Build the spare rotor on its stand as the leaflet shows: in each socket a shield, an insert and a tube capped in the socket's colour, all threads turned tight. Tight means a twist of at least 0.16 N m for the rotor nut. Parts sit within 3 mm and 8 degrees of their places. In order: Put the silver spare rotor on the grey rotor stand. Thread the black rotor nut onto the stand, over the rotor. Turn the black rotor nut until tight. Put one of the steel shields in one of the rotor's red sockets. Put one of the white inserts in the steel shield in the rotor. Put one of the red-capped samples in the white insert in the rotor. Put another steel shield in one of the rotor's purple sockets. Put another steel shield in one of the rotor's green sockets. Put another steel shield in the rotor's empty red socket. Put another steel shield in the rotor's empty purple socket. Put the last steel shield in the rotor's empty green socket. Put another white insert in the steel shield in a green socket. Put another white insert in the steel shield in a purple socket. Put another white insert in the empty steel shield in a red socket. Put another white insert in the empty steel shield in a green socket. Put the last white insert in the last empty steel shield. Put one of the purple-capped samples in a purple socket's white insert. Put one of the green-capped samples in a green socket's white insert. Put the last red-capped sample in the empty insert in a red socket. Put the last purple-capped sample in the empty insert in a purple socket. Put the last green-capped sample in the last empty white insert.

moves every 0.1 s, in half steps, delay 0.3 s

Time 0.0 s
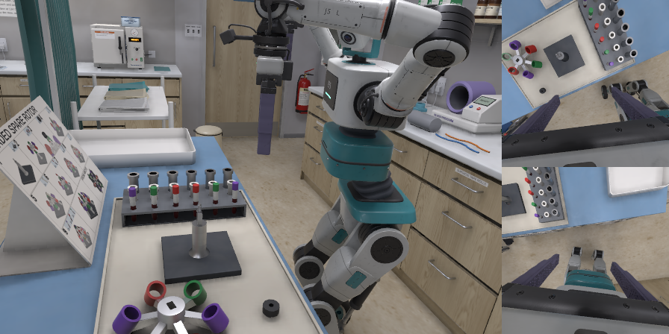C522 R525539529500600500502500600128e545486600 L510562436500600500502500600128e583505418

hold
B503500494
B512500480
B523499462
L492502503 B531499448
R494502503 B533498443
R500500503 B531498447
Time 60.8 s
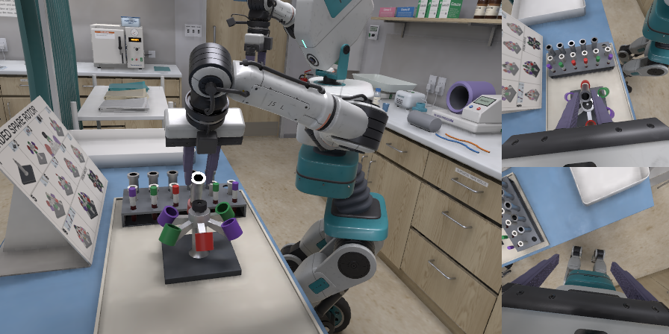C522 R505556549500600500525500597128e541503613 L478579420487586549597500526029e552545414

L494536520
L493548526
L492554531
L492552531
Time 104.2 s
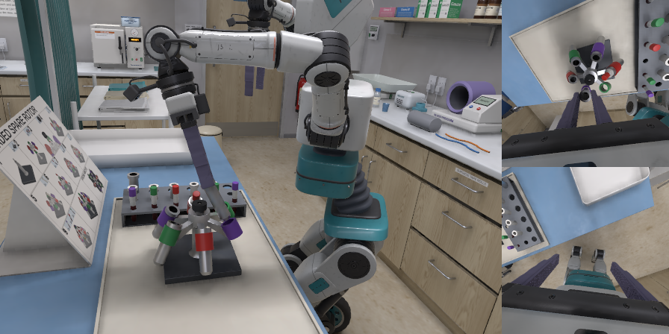C522 R505556549500600500525500597128e541504613 L484578414532593484488520597028e537518431

L520536494
L528548494
L530552493
L528552494
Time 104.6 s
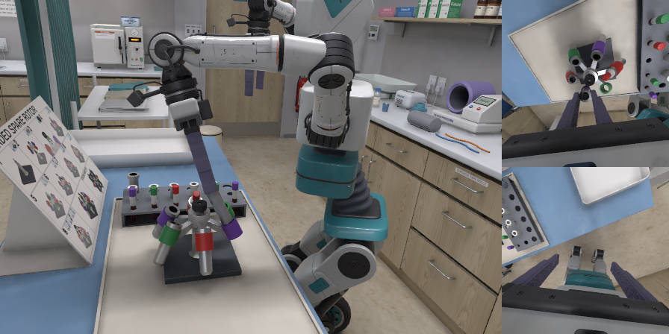C522 R505556549500600500525500597128e541504613 L486582414532593483488522597028e540520429

L522540495
L517526496
L508514498
hold
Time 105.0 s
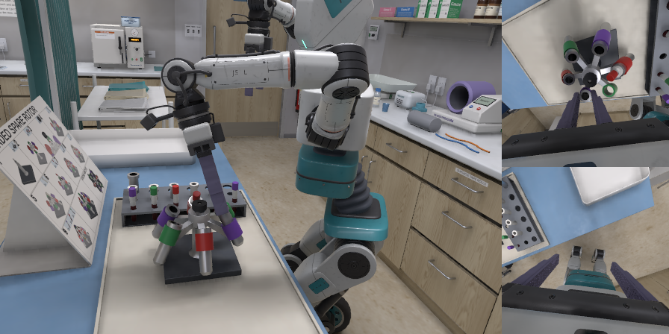C522 R505556549500600500525500597128e541504613 L492594412532593483488521597028e546524425

hold
hold
L500500500500502500511
Le500492504
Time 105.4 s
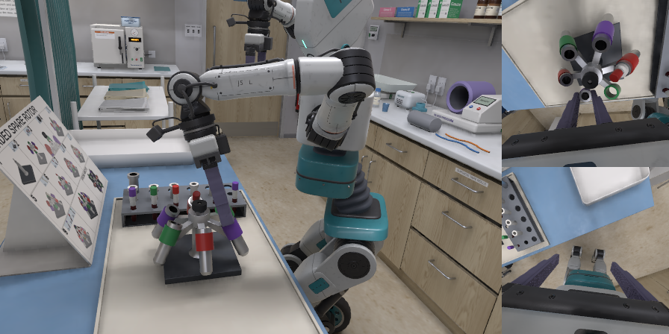C522 R505556549500600500525500597128e541504613 L494597412532593483488521597028e547524425

hold
hold
hold
hold
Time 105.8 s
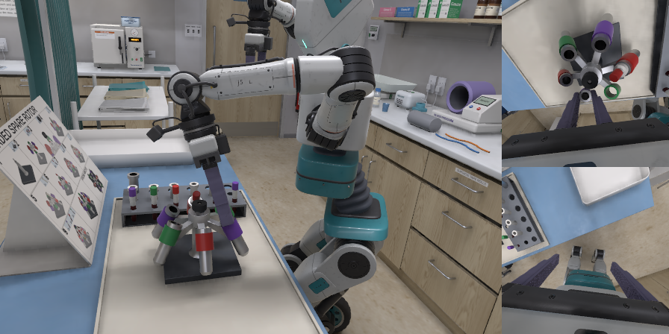C522 R505556549500600500525500597128e541503613 L494597412532593483489521597028e547523425

hold
hold
L497486501
L493464503
L479446515501500503500
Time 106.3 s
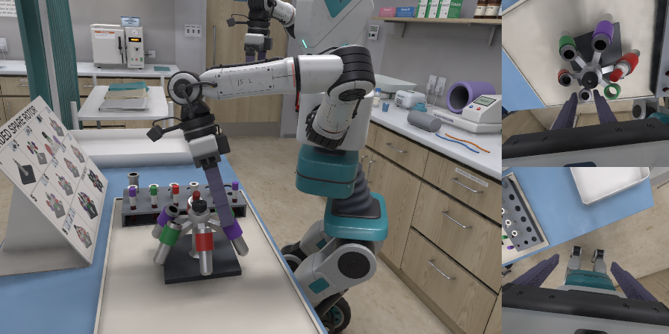C522 R505556549500600500525500597128e541503613 L494597412532593483489521597039e547523425

L457436534501500510500
L438450553504500517500
L425480566503500521500e473486516
L417504575504500524500e470490514
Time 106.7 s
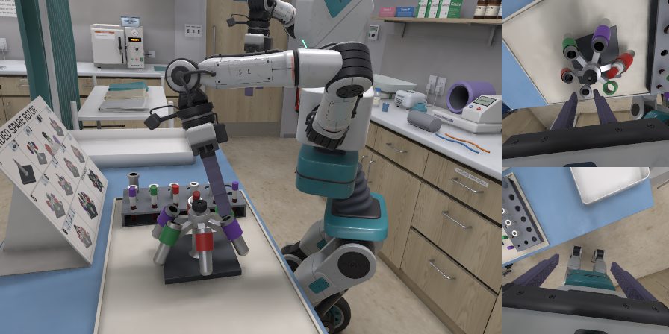C522 R505556549500600500525500597128e541503613 L489586416529594483488521597039e544520428

L415512579505500527500e470494514
L415514579506502528500e470496514
L415512579506502528500
L415510579506500528500
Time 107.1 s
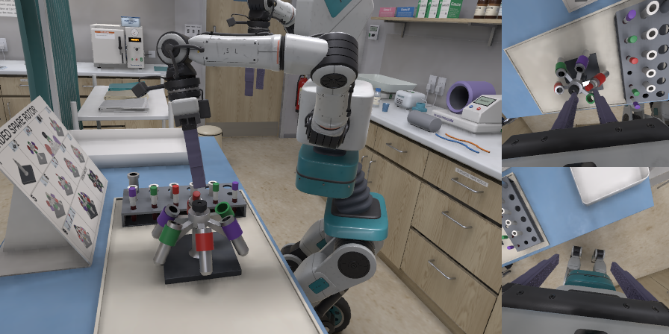C522 R505556549500600500525500597128e541503613 L471584432512598486485516598039e537518431

L414512580506500528500
L414512580505502527500
L415510579505502527500
L416512577506500528500e460506515
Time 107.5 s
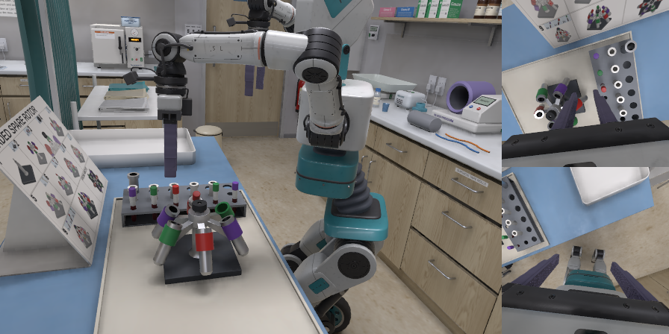C522 R505556549500600500525500597128e541504613 L453586449493599489484510598039e530516436

L419516572506500528500e462512512
L436528557507502523500e469522500
L463544533505502518500e482526487
L484550511503500511500e493520484
